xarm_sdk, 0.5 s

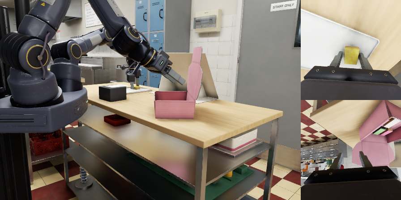R 536 -129 1011, 77 27 -58, -33 94 0, 53. L 379 720 860, 9 -7 -99, 60 80 0, 53. Base. Camera 400 -917 1103, 5 98 -20, 100 -5 1
right.set_servo_cartesian([536.2, -129.1, 1011.1, -179.5, 54.8, -160.1])
right.set_gripper_position(411)
left.set_servo_cartesian([378.7, 720.3, 860.4, -179.9, 6.8, 143.2])
left.set_gripper_position(412)
base.move(0.0, 0.0, 0.0)

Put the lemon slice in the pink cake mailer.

right.set_servo_cartesian([536.2, -129.0, 1011.1, -179.6, 54.8, -160.1])
left.set_servo_cartesian([378.6, 719.9, 863.5, -179.9, 6.8, 143.2])
left.set_gripper_position(296)
